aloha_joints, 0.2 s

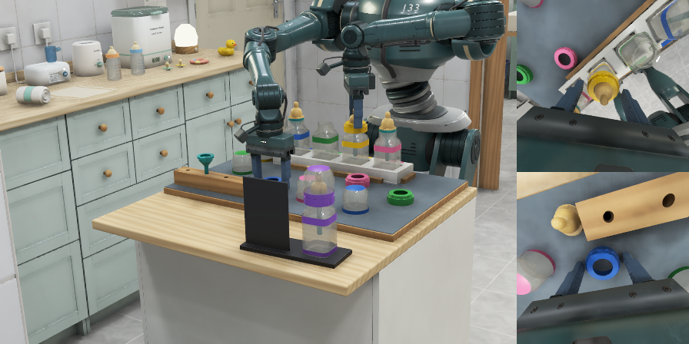R joints 84 9 -104 51 -84 74 -137, 587 -76 833, 0 1 -100, -2 -100 -1, 70. L joints 100 23 -99 111 -83 82 -147, 376 36 953, 0 -1 -100, -81 -59 1, 68. Torso joints 378. Base. Camera 2009 924 1401, -77 -56 -30, -58 81 -4
[1.740, 0.406, -1.722, 1.937, -1.450, 1.430, -2.568, 0.61, 1.472, 0.156, -1.815, 0.887, -1.472, 1.297, -2.393, 0.64, 0.378, 0.000, 0.000, 0.000]

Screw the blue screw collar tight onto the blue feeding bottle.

[1.804, 0.420, -1.662, 1.918, -1.368, 1.493, -2.521, 0.61, 1.470, 0.155, -1.815, 0.886, -1.472, 1.295, -2.393, 0.48, 0.378, 0.000, 0.000, 0.000]
